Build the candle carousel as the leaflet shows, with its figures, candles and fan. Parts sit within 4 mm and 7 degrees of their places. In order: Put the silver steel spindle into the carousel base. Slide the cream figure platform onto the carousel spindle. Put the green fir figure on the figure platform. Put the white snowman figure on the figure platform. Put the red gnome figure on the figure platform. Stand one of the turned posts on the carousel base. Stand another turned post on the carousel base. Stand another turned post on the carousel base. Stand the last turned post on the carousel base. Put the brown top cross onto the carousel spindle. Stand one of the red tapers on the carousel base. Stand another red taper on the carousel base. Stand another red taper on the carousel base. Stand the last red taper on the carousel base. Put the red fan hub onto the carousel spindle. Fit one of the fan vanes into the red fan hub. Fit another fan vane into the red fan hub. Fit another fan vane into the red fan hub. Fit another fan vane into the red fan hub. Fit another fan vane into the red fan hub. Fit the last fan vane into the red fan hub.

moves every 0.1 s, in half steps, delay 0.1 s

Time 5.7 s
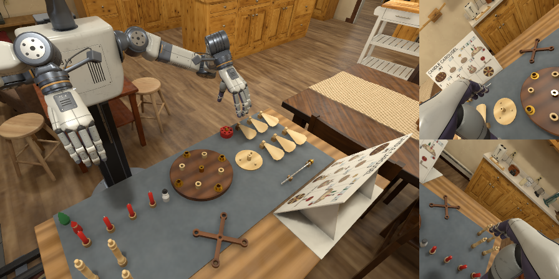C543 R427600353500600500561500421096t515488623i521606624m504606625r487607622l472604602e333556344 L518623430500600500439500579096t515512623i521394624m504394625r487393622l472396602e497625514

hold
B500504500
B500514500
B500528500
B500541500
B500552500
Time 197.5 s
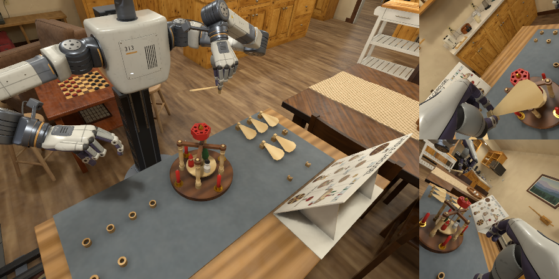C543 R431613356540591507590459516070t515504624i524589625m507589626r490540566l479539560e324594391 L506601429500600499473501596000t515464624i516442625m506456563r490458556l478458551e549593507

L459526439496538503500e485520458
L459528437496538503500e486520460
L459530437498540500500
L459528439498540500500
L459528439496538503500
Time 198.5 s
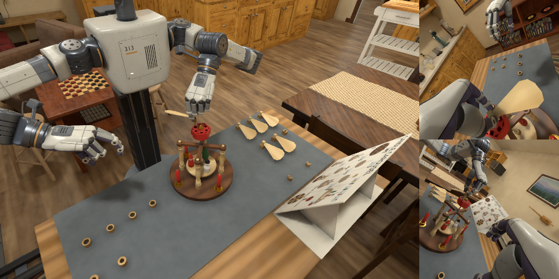C543 R431613356540591507590459516070t515504624i524589625m507589626r490540566l479539560e324594391 L487613401497600497533504594000t515464624i516442625m506456563r490458556l478458551e540603485

hold
hold
L500504502500498502500
L500508502
L502516502
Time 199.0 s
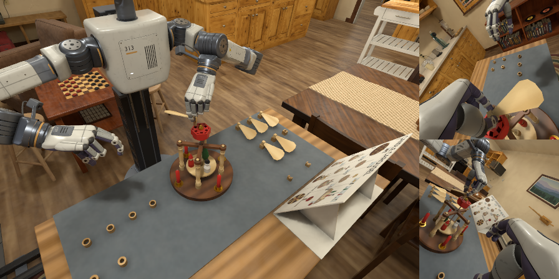C543 R431613356540591507590459516070t515504624i524589625m507589626r490540566l479539560e324594391 L487613401496600497533504594000t515464624i516442625m506456563r490458556l478458551e540603485

L502522502
L500526502
L500524500
L500514500
L500506500
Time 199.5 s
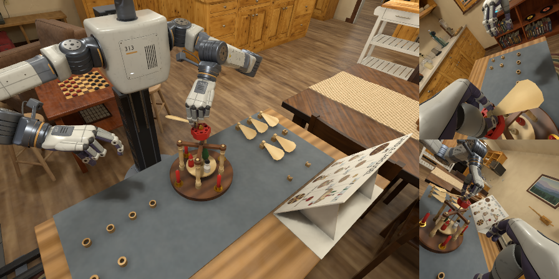C543 R431613356540591507590459516070t515504624i524589625m507589626r490540566l479539560e324594391 L487619401496600497533504594000t515464624i516442625m506456563r490458556l478458551e540607487

hold
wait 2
Lt500494498i501506498
Lt499500500i500501500
Lt500502500i500498500
Lt501502500i500497500
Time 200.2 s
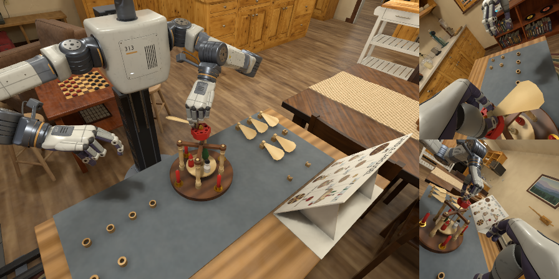C543 R431613356540591507590459516070t515504624i524589625m507589626r490540566l479539560e324594391 L487619401496600497533504594001t515465624i516441625m506456563r490458556l478458551e540607487

Lt501501500
Lt500501500
L496490503t500502500m500501503r500501502l500501502
L491470506m500501507r500502506l500501503
L496462511498502500500t500506500i499496500l501503504
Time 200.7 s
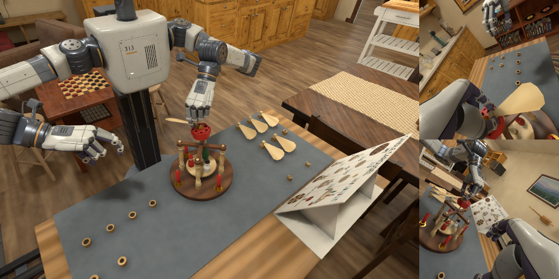C543 R431613356540591507590459516070t515504624i524589625m507589626r490540566l479539560e324594391 L487618401496600497533504594005t515467624i516438625m506457565r490459557l478459552e540607487

L514470520498504498500i499496500l501501505
L543484530500506498500m500500502r500500502
L572494540500510498500m500500502r500500502l500500503
L590506549497514496500i500499500m500500502r500500502
L594516552495516497500m500500502r500500502l500500502
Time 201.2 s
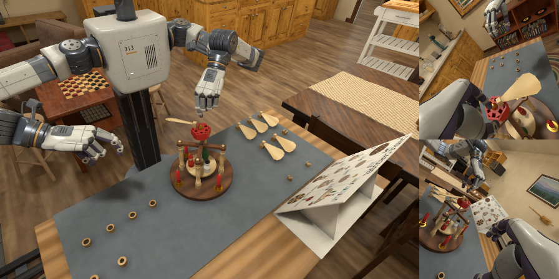C543 R431613356540591507590459516070t515504624i524589625m507589626r490540566l479539560e324594391 L497612409497600496539505592012t515473624i515434625m506457571r490460563l479461558e544605493

L592530553497514496500m500500502r500500502
L590542549497514496500m500500502e515516585
L587552546497514496500m500499502
L585558546497514496500
R500500500 L583562544497514495500
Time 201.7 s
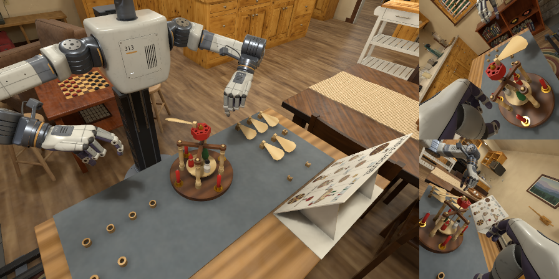C543 R431613356540591507590459516070t515504624i524589625m507589626r490540566l479539560e324594391 L521622422499600492551507586012t515473624i515433625m507457574r490460566l479461560e549610515

L581562545497514495500
L581562545497514496500
L581562545497516496500
L583562544499516494500
L582562542497514495500
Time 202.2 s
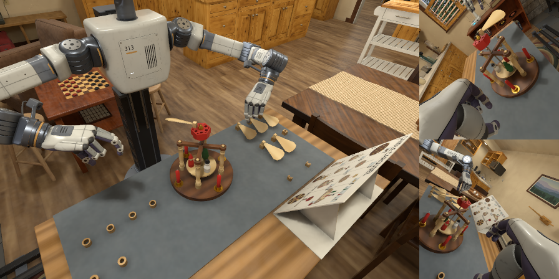C543 R431613356540591507590459516070t515504624i524589625m507589626r490540566l479539560e324594391 L543639433502599489562507578013t515473624i515433625m507456574r490460566l479461560e548615531

L583562544497514496500
L583562544497514496500
L583560544497514495500e498504511
L581562545497514495500e498504502
L574554540497514495500
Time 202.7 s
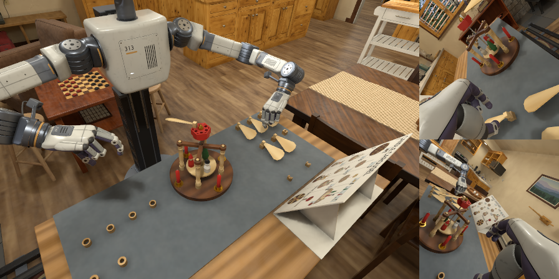C543 R431613356540591507590459516070t515504624i524589625m507589626r490540566l479539560e324594391 L565655445504599486572507569013t515473624i515433625m507456574r490460566l479461560e546617537

L557546531499512496500
L539530521
L516512509500502498500
L502502502
hold
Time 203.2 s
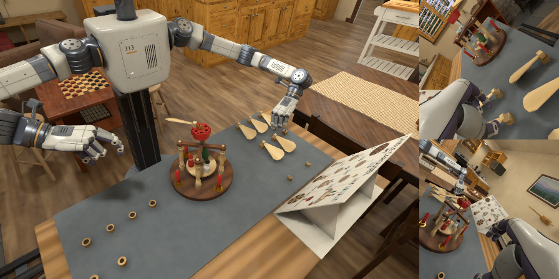C543 R431613356540591507590459516070t515504624i524589625m507589626r490540566l479539560e324594391 L576663451505599484576507564013t515473624i515433625m507456574r490460566l479461560e546619535

L500500500
L500504500
L501520496502500500500
L501538494
L501548494504502497500
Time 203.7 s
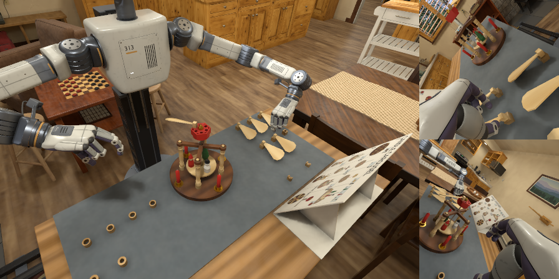C543 R431613356540591507590459516070t515504624i524589625m507589626r490540566l479539560e324594391 L576666450505599485576506564013t515473624i515433625m507456574r490460566l479461560e546619535

L503548495
L501530496502500498500
hold
hold
Lt500495500i500504500
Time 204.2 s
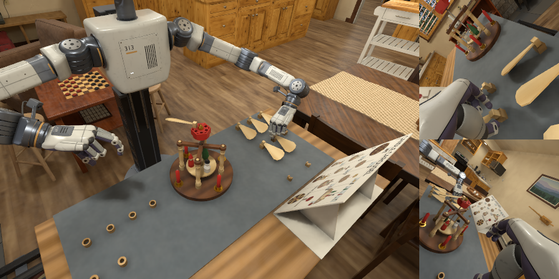C543 R431613356540591507590459516070t515504624i524589625m507589626r490540566l479539560e324594391 L576674449507599487577504564013t515473624i515433625m507456574r490460566l479461560e545622532

hold
Li500504500
Lt500496500i500504500
Lt500496500i501504500
Lt500496500i501504500
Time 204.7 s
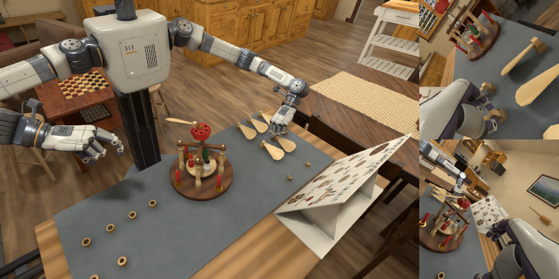C543 R431613356540591507590459516070t515504624i524589625m507589626r490540566l479539560e324594391 L576674449507599487577504564004t515467624i515439625m507456574r490460566l479461560e545622532

Lt500496500i501504500
Lt500499500i500501500
Lt500495498i500505498m500500499l500500499
Lt501491497i501509497m500500497r500500497l500500497
L500498500t501488496i502511496l501500497
L500488500m500500497r500500497
L500474500t501488496i502511496m500500497r500500497l501499498
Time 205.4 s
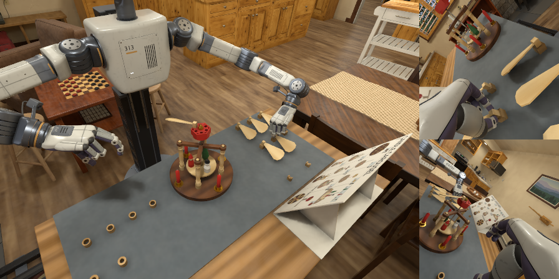C543 R431613356540591507590459516070t515504624i524589625m507589626r490540566l479539560e324594391 L576673449507599487577504564000t515464624i516442625m507456572r491460563l479461557e545622532

L500466500m500500497l500500498
L500466500m500500497r500500497l500500498
L500480500m500500497r500500497l500500498
L500494500
Lm500500497r499499498l500499498
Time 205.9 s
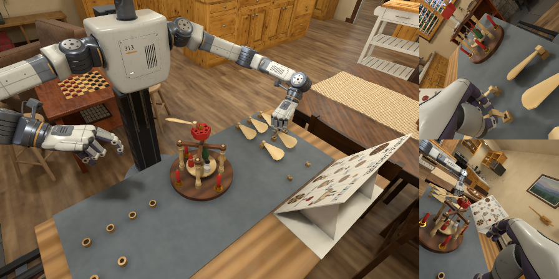C543 R431613356540591507590459516070t515504624i524589625m507589626r490540566l479539560e324594391 L576667450507599487577503564000t515464624i516442625m507456567r491460559l479460554e546620533

hold
Lm500500497r500499498l500499498
L491490494500504500500
L476476484500512500500
L460458473500524500500m500499499r499498499l500499499e506486480
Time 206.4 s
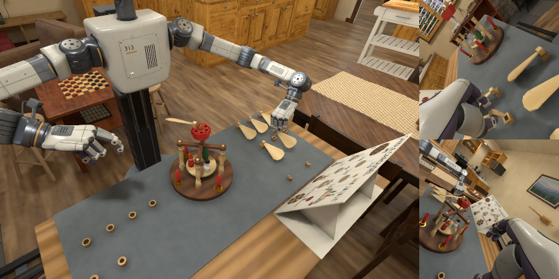C543 R431613356540591507590459516070t515504624i524589625m507589626r490540566l479539560e324594391 L575666449506599486578504563000t515464624i516442625m507456564r490459557l478459551e546620533

L444442465498532500500
L432432459498536500500
L430428455498538500500
L432428457498538500500
L430430457498538500500
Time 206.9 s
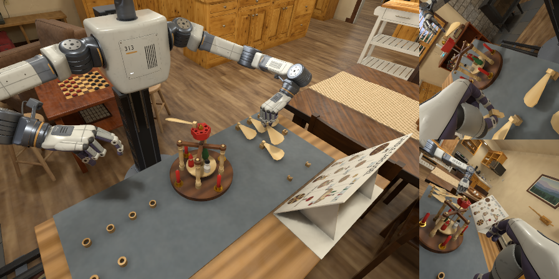C543 R431613356540591507590459516070t515504624i524589625m507589626r490540566l479539560e324594391 L559649439502599484593504536000t515464624i516442625m507455563r490457556l478458551e547617524

L430430457498536500500
L430430455498538500500
L432428455498538500500e495468427
L432430457498538500500e496454431
L432430457498538500500e495438436
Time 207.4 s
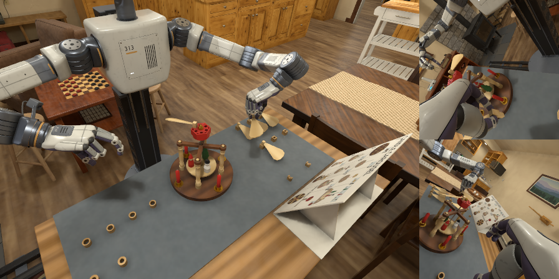C543 R431613356540591507590459516070t515504624i524589625m507589626r490540566l479539560e324594391 L540631427496598482600504502000t515464624i516442625m507455563r490457556l478458551e547611507

L432430457498536500500e493426434
L432428457498536500500e486422433
L430428457498538500500e478422433
Re498498500 L430434455498538500500e470424431
L427440454498536500500e459436429
